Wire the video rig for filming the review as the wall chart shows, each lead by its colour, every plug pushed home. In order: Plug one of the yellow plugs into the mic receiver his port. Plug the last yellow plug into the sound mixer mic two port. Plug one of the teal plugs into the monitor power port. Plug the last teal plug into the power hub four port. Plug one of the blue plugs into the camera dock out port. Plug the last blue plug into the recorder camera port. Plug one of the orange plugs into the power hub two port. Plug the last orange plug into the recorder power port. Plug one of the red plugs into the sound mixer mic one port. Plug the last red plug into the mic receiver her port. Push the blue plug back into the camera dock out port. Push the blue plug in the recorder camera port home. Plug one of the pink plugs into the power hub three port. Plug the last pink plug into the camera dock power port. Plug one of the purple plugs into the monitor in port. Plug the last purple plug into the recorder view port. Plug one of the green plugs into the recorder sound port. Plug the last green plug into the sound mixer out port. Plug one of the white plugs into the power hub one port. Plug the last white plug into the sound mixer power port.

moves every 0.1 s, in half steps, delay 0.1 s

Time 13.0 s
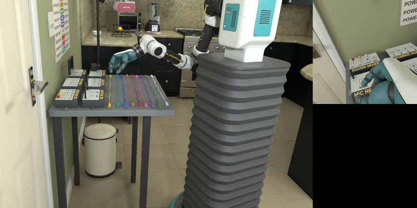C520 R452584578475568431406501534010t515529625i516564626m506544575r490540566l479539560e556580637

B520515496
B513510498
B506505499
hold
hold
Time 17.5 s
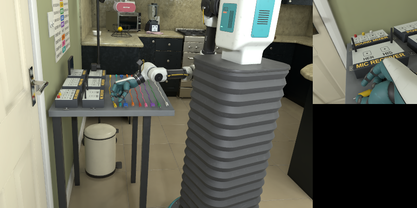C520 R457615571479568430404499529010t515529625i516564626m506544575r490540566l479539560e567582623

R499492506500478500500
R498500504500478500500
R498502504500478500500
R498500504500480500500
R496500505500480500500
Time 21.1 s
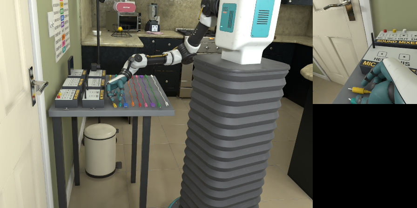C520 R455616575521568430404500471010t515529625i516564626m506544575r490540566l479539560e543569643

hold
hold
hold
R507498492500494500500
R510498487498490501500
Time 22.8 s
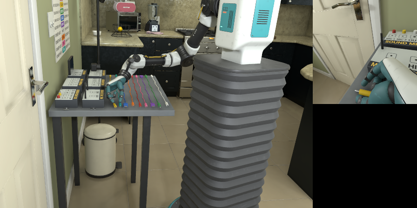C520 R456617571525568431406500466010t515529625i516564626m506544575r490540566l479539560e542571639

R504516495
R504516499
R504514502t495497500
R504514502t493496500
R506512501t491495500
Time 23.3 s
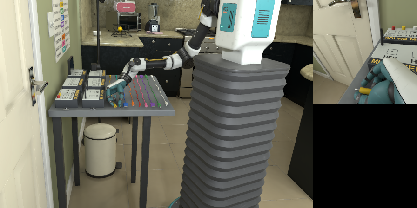C520 R456621569523568430405499468007t522532624i516564626m506544575r490540566l479539560e543573636

R504510502t488495501
Rt486494501
Rt485494501
Rt484493500
R505504506t482493500
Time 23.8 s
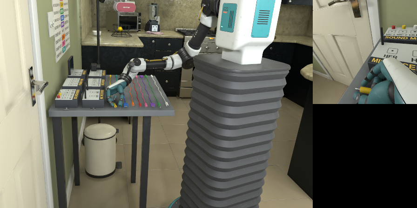C520 R456621569523568430405500469007t522532624i516564626m506544575r490540566l479539560e543573636

R506492511503498500500t481493500
R505484514t481492500
R503472510500498500500t493496500
R504476505t502500500
Rt510504500
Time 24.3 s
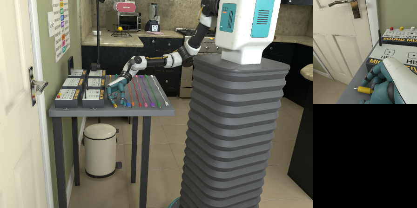C520 R457618572524568431405500468015t504524624i516564626m506544575r490540566l479539560e543571640

R503494498t510504500
Rt507503500
hold
hold
hold
hold
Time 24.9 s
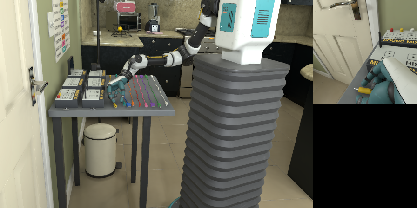C520 R457617572524568431405500468010t515529624i516564626m506544575r490540566l479539560e543570641

hold
R500498500
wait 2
R500496497
R502496499
R503498510500496500500
R504502522500494500500
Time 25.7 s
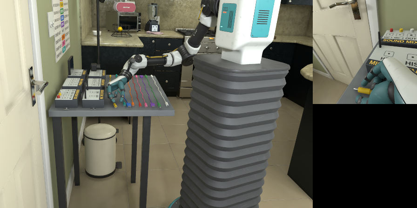C520 R457617572524568431405500468010t515529624i516564626m506544575r490540566l479539560e543570641

R505504529500492500500
R506504528500494500500
R505506524500494500500
R504508515
R502510506
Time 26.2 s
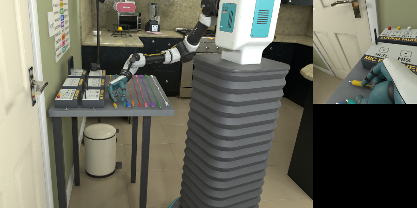C520 R458618579527568432407500463010t515529624i516564626m506544575r490540566l479539560e541566646

R501510502
R500510497
R496508495
R492504493
R490498493
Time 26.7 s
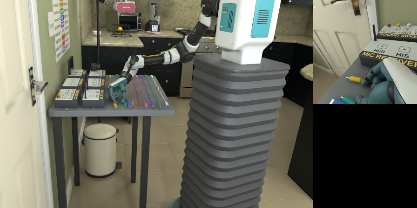C520 R458621580528568432407500462010t515529624i516564626m506544575r490540566l479539560e540567644

R491492494
R492486493
R493476490
R492472483
R491472474
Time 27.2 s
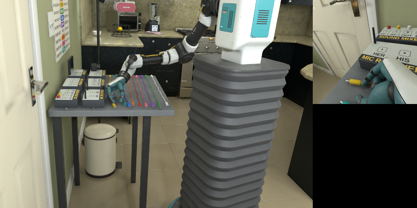C520 R456620579528568432407500462010t515529624i516564626m506544575r490540566l479539560e539567644

R489478468
R490484477
hold
hold
hold
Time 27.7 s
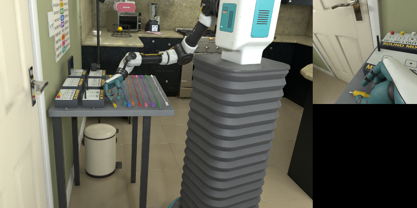C520 R453615574528568432407500462010t515529624i516564626m506544575r490540566l479539560e538568641

R502496496508500504500
R504494495516498508500
R504494492522498509500
R504494492524500509500
R504496492522500509500
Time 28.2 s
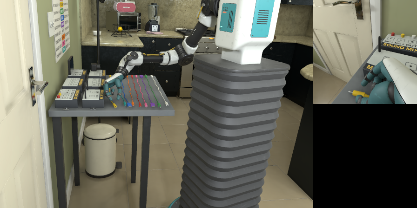C520 R453615574526575439408500461010t515529624i516564626m506544575r490540566l479539560e539570640

R504496495518500507500
R503498498511500504500
hold
R502498499
hold
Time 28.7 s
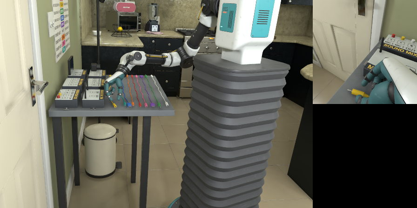C520 R454615573522583449408500462010t515529624i516564626m506544575r490540566l479539560e541572637

hold
R503496500502506499500
R507494502505510496500
R510492503505514494500
R508490504506514495500
R508492504508516494500
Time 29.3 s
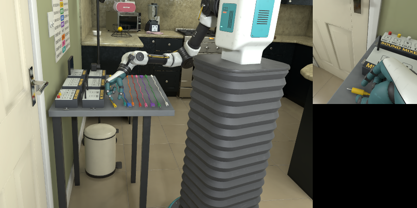C520 R455614575520584450405504469010t515529624i516564626m506544575r490540566l479539560e543573637

R508494504508516494500
R508494504507514492500
R508492504506514495500
R508492504506514495500
R508492504506514495500
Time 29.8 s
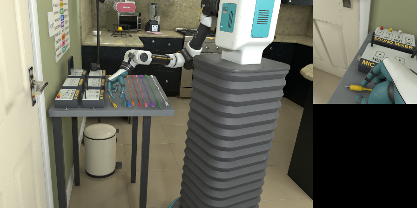C520 R456613576518586452402510481010t515529624i516564626m506544575r490540566l479539560e546574636

R508494504507514492500
R508494504508514494500
R508496504506514495500
R507502502506514495500
R503510500506512495500
